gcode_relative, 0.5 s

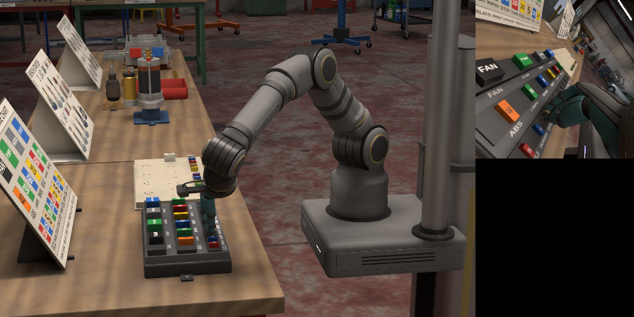R 417 202 46, -2 -6 -100, 7 -100 6, 0, tips 13 33 104, 20 46 105, 7 45 105. Base. Camera 534 1672 628, -11 -95 -29, -99 12 -1

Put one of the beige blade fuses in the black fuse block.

G91 G1 X-0.6 Y0.5 Z-8.5 A0.0 B0.0 C0.0 S0.2
M100 (index) 0.0 1.2 0.6
M100 (middle) -0.3 -0.2 0.1
